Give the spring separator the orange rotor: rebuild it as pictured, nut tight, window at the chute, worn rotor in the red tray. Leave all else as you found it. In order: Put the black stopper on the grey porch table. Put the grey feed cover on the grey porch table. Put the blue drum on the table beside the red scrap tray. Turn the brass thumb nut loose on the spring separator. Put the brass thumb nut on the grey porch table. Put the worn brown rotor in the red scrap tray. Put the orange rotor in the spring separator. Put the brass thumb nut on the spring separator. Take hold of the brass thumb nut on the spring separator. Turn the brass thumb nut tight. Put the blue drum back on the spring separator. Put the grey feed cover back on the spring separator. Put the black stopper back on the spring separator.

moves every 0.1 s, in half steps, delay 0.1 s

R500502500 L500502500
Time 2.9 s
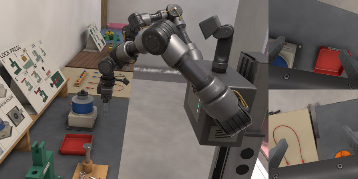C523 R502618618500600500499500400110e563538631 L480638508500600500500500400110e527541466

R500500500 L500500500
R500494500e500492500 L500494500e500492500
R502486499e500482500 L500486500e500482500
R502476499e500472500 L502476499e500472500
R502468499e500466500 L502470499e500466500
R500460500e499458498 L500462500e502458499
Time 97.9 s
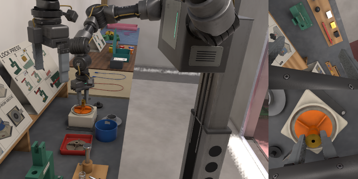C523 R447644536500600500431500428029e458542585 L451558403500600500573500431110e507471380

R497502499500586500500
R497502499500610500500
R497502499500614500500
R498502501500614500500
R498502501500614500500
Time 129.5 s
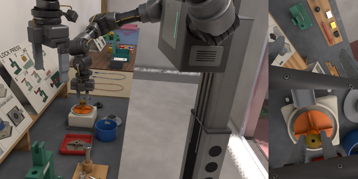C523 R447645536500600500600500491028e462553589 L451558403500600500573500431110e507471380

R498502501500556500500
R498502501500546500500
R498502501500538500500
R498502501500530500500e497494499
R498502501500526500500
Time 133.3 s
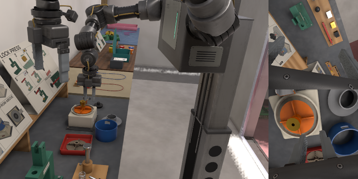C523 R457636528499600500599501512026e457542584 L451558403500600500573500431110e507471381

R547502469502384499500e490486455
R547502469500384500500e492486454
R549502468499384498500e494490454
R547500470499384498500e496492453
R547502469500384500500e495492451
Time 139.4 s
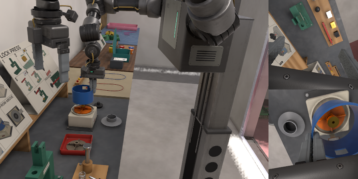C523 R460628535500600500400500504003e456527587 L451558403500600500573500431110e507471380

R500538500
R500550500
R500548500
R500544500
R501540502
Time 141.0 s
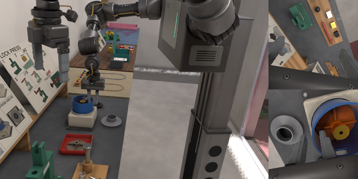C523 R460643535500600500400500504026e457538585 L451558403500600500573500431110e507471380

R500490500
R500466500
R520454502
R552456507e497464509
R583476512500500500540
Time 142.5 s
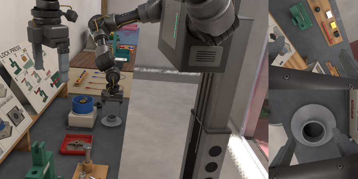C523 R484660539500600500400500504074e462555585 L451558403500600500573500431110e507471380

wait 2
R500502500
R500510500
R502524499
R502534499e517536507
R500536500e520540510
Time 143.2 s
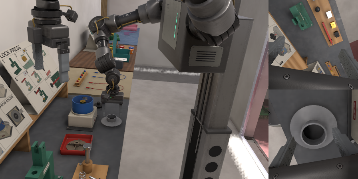C523 R484663539500600500400500504074e462557585 L451558403500600500573500431110e507471380

R501528502e515528508
R500516500501500502500e506512500
hold
hold
R500502500500500500473
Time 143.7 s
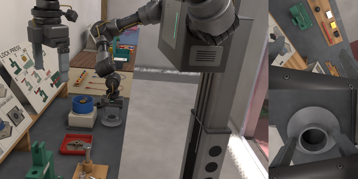C523 R484667539500600500400500504074e465563587 L451558403500600500573500431110e507471380

hold
hold
hold
hold
hold
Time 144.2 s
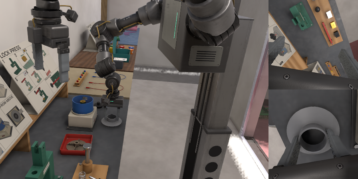C523 R484667539500600500400500504053e465563587 L451558403500600500573500431110e507471380

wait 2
R500474500
R500444500
R499412498
R500398500
R494386500
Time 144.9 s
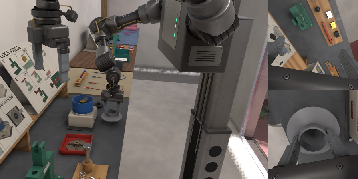C523 R484657539500600500400500504053e463557587 L451558403500600500573500431110e507471380

R483390499e474406496
R455402497e480404502
R429424495e487414512
R404452494e497440516
R389478493e499462511
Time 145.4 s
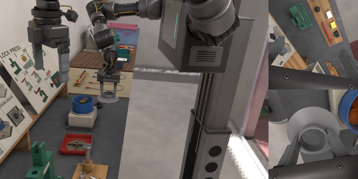C523 R476632538500600500400500504053e457535589 L451558402500600500573500431110e507471380

R382494493e499478503
R387502494e496488489
R414514493e496498489
R444524496
R474522498
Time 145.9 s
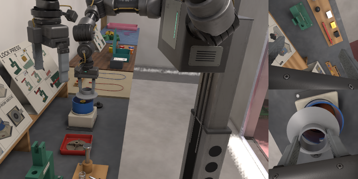C523 R450629536500600500400500504053e457530588 L451559403500600500573500431110e507471380

hold
hold
hold
hold
R500504500
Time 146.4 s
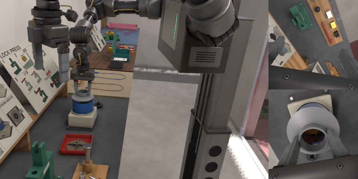C523 R447632536500600500400500504053e457531587 L451558403500600500573500431110e507471381

R500508500
R500512500
R500514500
R500514500
R502514499
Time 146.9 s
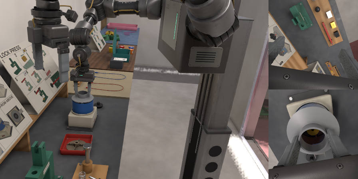C523 R447634536500600500400500504053e457533587 L451558403500600500573500431110e507471381

R502512499
hold
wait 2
R500504500500500500521
hold
hold
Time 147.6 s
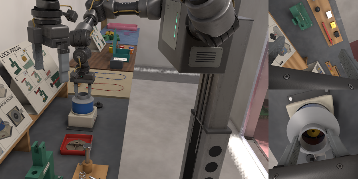C523 R447635536500600500400500504053e457534586 L451558403500600500573500431110e507471381

hold
R501496502
R501474504
R503454510
R513454542
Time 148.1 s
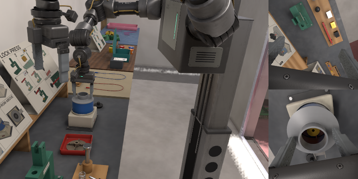C523 R447634536500600500400500504074e457533587 L451559403500600500573500431110e507471381

R525470578500500500464
R533488605
R535498611
R537506612e551492601
R536512608e555494594
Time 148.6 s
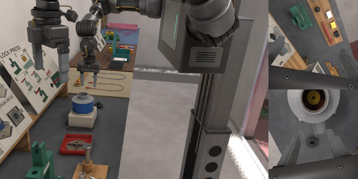C523 R452627555499600500400499504047e463527606 L451558403500600500573500431110e507471381

R534530601
R531552591
R525578574
R517598553
R509610529
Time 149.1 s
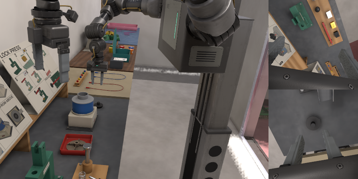C523 R460634577500600500400500504038e476531626 L451559402500600500573500431110e507471380

R502610512
R500592500e492552475
R500570500
R499538498
hold
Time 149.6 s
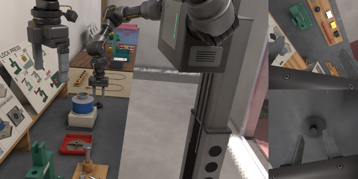C523 R461659582500600500400500504038e476546623 L451559402500600500573500431110e507471380

hold
R502502499
hold
hold
R500516500
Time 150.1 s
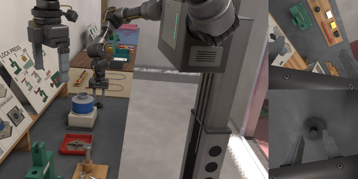C523 R461661582500600500400500504038e477547622 L451558403500600500573500431110e507471381

R500528500
R500534500
R500530500
R500522500
R500510500500502500500
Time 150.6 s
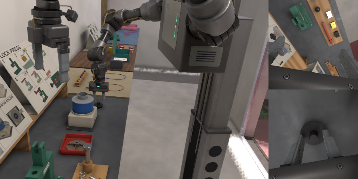C523 R461667582500600500400500504038e476551620 L451558403500600500573500431110e507471381

hold
R500500500500500500474
hold
R500502500
hold
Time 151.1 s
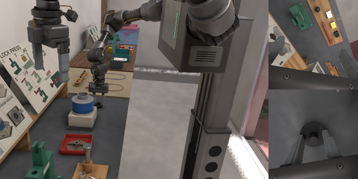C523 R461668582500600500400500504030e476551620 L451558403500600500573500431110e507471381

hold
hold
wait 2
R500478500
R500450500
R500420500
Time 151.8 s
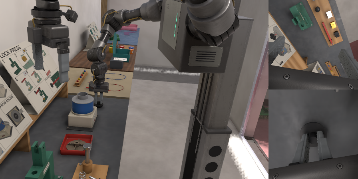C523 R461665582500600500400500504017e476551620 L451559403500600500573500431110e507471381

R502404499
R499394498
R499392496
R496394487e496428508
R491398471
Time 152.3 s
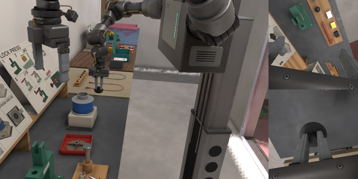C523 R461640582499600500400499504017e478536628 L451558403500600500573500431110e507471381

R483412447
R477432426
R469458409
R466478398
R466492393
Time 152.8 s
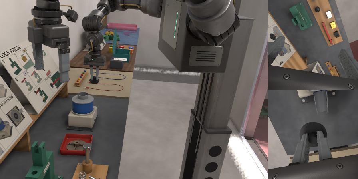C523 R456622566500600500400500504017e471524619 L451558403500600500573500431110e507471380

R466498393e447494399
R467502395
R469504401
R478514423
R487524452
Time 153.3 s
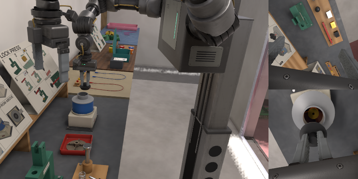C523 R448622540500600500400500504017e458524594 L451558402500600500573500431110e507471381

R493522479
hold
hold
hold
hold
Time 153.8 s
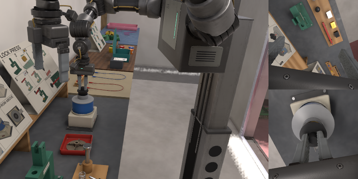C523 R447625536500600500400500504017e457526588 L451558403500600500573500431110e507471381

R500504500
R501508502
R501512502
R501512502
R500512500
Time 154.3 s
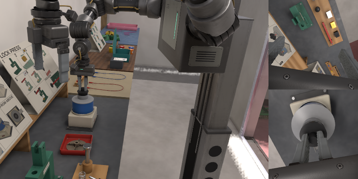C523 R447626536500600500400500504017e457527588 L451558403500600500573500431110e507471381

R500512500
R500514500
R500514500
R500512500
hold
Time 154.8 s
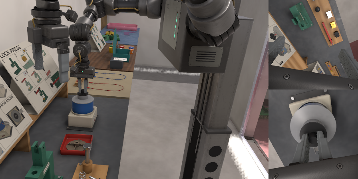C523 R447629536500600500400500504017e457529588 L451559402500600500573500431110e507471380

hold
R500504500500500500521
hold
hold
hold
hold
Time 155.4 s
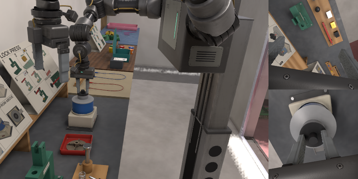C523 R447629536500600500400500504038e457530587 L451559403500600500573500431110e507471380

hold
R503496501
R503474501
R504448507
R518438532
R538442561
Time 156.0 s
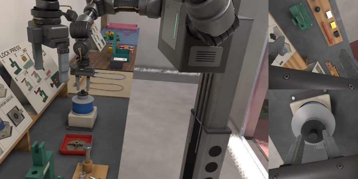C523 R447624536500600500400500504038e457526589 L451559403500600500573500431110e507471381

R552462586
R557480595
R552494584e538484582
R538496559e531488557
R520498531
